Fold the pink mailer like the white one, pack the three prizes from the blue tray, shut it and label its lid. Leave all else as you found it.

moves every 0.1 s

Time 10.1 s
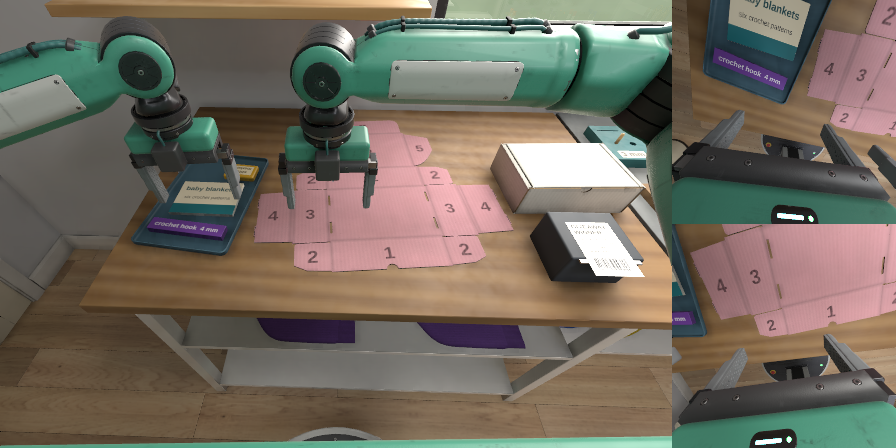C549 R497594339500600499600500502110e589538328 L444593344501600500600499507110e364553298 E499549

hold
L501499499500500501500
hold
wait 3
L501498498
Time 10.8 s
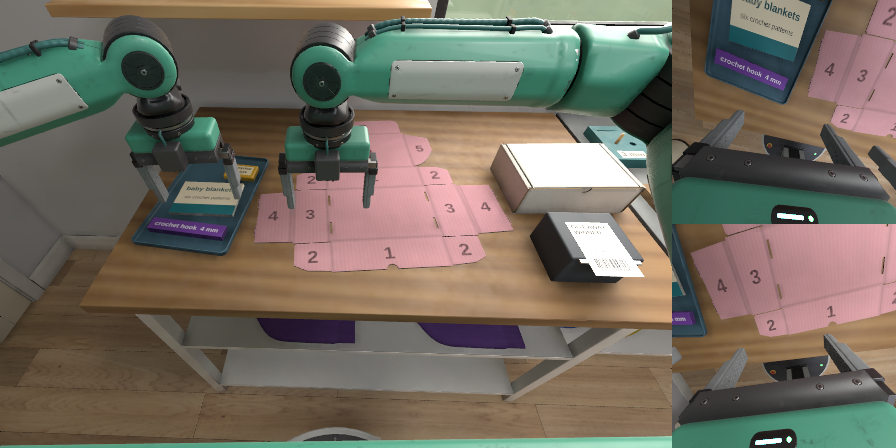C549 R497594339500600499600500502110e589538328 L444592344500600500600500507110e364552298 E499549

hold
hold
hold
R515504504500500500487 L511503502500500500487
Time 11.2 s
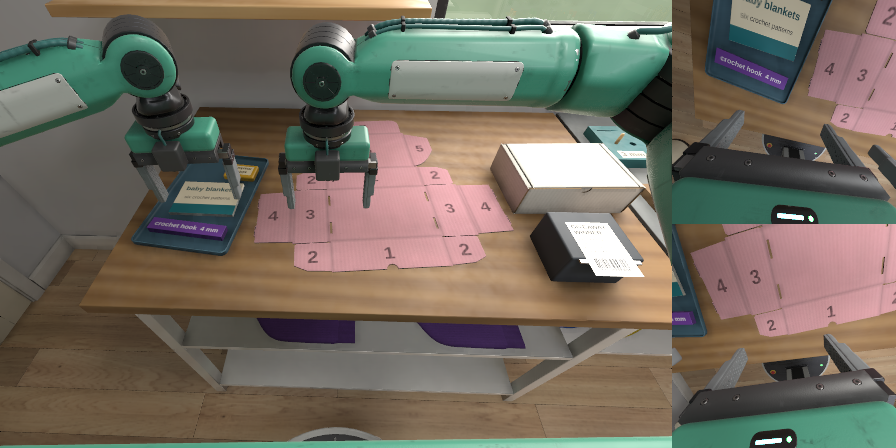C549 R497594339500600499600500502110e590538328 L444592344500600500600500507110e364552298 E499549

R532509511500499500466 L522509506500500500466
R548514517 L533514510
R557516520500499500475e544512484 L538517513500499500471
R559517520e546511480 L539518513
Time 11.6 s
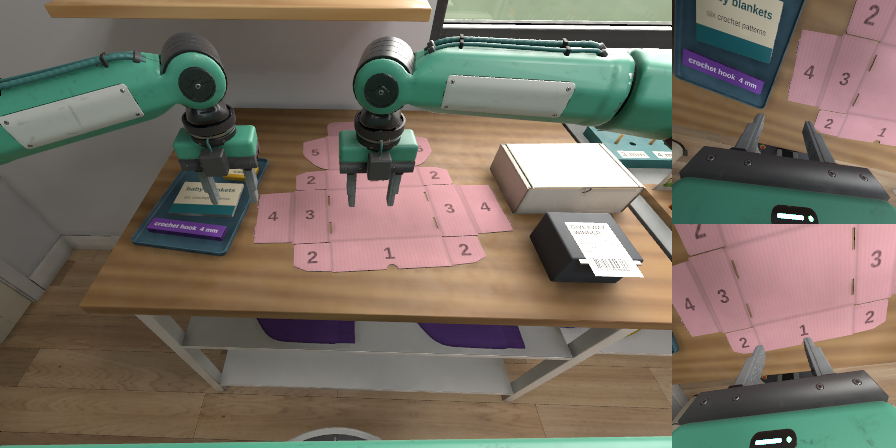C549 R518601347500600499600500504055e605543323 L458599349500600499600500508056e373554307 E499549

R559516520501499500478e544513478 L539518512501500500478
R560517521501498500500e540514477 L540519512
R559517521500498500478e535511477 L540518513500500500478
R559517521 L539518512
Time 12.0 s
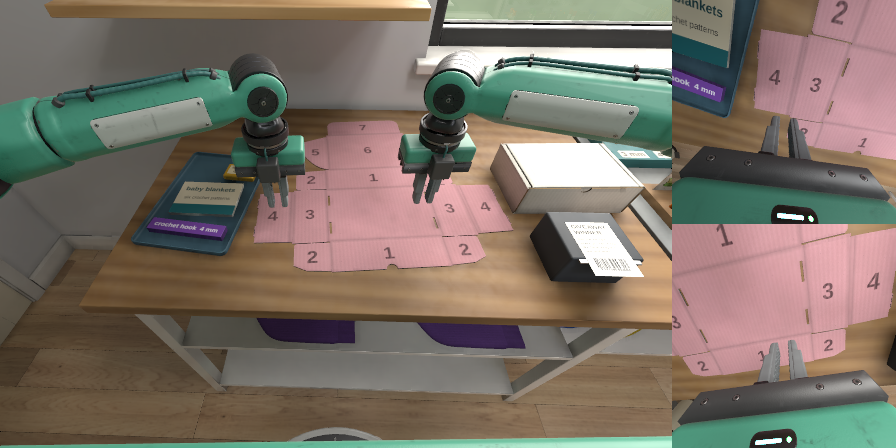C549 R543608357499600499600501506012e623547313 L475607355500600499600501507013e388557318 E499549

R556516520500499499487 L537517512501500500487
R549514517 L532515510e531507514
R537510513 L524511508e524505510
R520505506 L513506504e513504505
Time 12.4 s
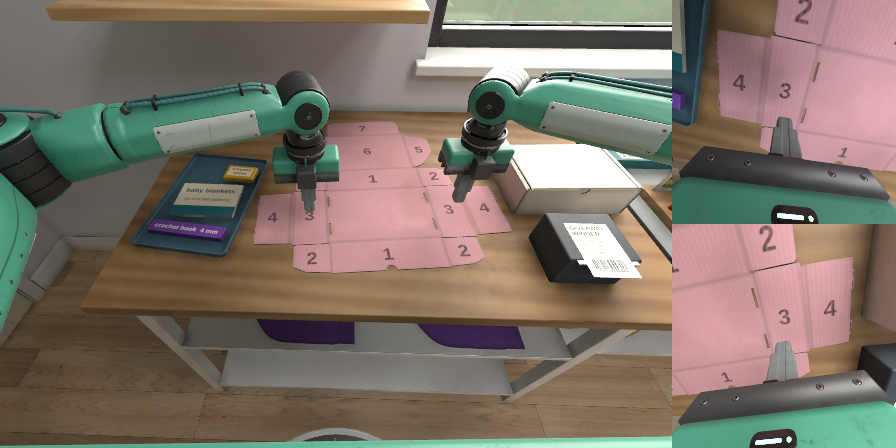C549 R562615364500600499600500507000e633552305 L487614359499600500600501507000e401561324 E499549

L503502501500500499500e505501502
Le500500500
hold
hold
